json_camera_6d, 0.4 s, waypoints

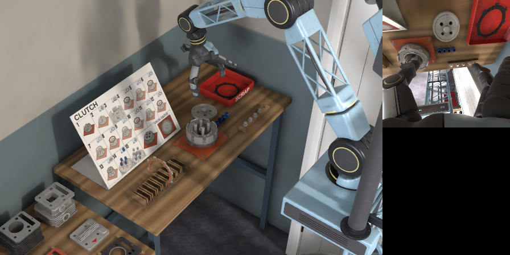R 71 -178 2223, 25 78 57, 68 -56 48, 127, tips 0 -77 176, 30 125 157, 0 74 179, -30 123 159. Base. Camera 1486, 1 -76 -65
{"arm": {"position": [0.071, -0.178, 2.223], "rotation": [-0.695, -0.270, 0.667, 0.676, -0.561, 0.478], "gripper": 0.127, "thumb": [0.000, -0.077, 0.176], "index": [0.030, 0.125, 0.157], "middle": [0.000, 0.074, 0.179], "ring": [-0.030, 0.123, 0.159]}, "base": [0.000, 0.000, 0.000]}

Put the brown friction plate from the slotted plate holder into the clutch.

{"arm": {"position": [0.002, -0.093, 2.112], "rotation": [-0.853, 0.064, 0.517, 0.301, -0.749, 0.590], "gripper": 0.128, "thumb": [0.000, -0.077, 0.176], "index": [0.030, 0.126, 0.156], "middle": [0.000, 0.074, 0.179], "ring": [-0.030, 0.125, 0.157]}, "base": [0.000, 0.000, 0.000]}
